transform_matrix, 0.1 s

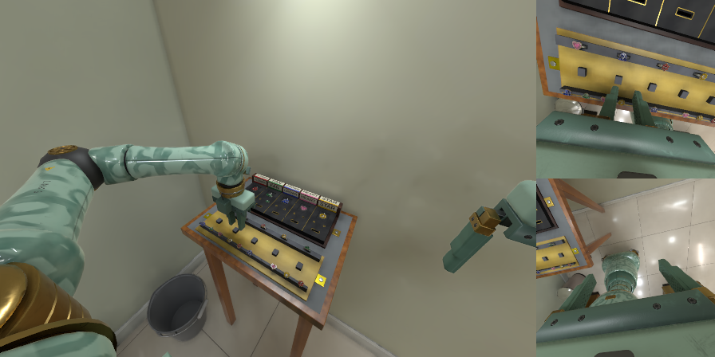R 418 -145 214, 0 0 -100, 0 -100 0, 110. L 430 319 39, 1 1 -100, -1 -100 -1, 26. Base. Head 32 34. Camera 172 48 435, 70 45 -55, 54 -84 0
right matrix: 1.000 0.000 -0.002 0.418 0.000 -1.000 0.000 -0.145 -0.002 0.000 -1.000 0.214; gripper: 0.110
left matrix: 1.000 -0.006 0.010 0.430 -0.006 -1.000 0.006 0.319 0.010 -0.006 -1.000 0.039; gripper: 0.026
base: 0.000 0.000 0.000
head: 0.565 0.585

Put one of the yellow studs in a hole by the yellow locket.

right matrix: 1.000 0.000 0.000 0.418 0.000 -1.000 -0.001 -0.145 0.000 0.001 -1.000 0.214
left matrix: 1.000 -0.006 0.000 0.398 -0.006 -1.000 0.004 0.319 0.000 -0.004 -1.000 0.033
